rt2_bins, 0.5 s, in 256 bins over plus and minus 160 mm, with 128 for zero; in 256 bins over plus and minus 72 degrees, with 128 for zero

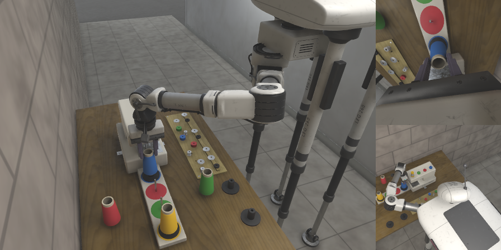R 727 64 131, 1 -1 -100, 100 -1 1, 40. Base. Camera 846 795 775, -28 -76 -58, -94 34 0

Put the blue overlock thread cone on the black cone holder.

0 128 128 119 128 128 128 166 128 128 128
